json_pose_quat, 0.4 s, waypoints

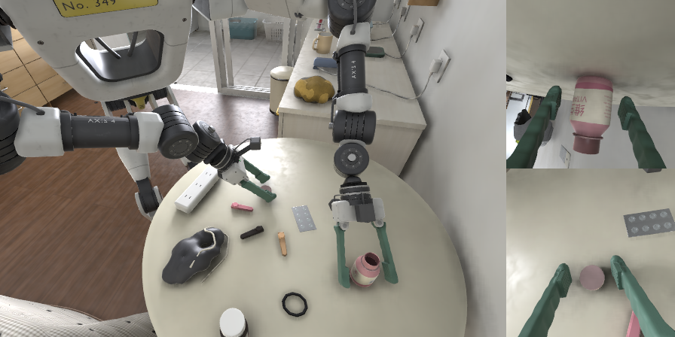R 495 214 25, 20 61 -77, 95 -32 0, 59. L 826 260 32, 73 -34 -59, 42 91 0, 84. Camera 912 -50 570, -64 34 -69, 49 87 -2
{"right": {"position": [0.495, 0.214, 0.025], "rotation": [0.200, -0.763, -0.549, -0.277], "gripper": 0.059}, "left": {"position": [0.826, 0.260, 0.032], "rotation": [0.442, 0.192, 0.871, -0.098], "gripper": 0.084}}

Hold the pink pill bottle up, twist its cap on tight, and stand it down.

{"right": {"position": [0.495, 0.214, 0.024], "gripper": 0.019}, "left": {"position": [0.825, 0.260, 0.032], "rotation": [0.442, 0.191, 0.871, -0.097], "gripper": 0.044}}
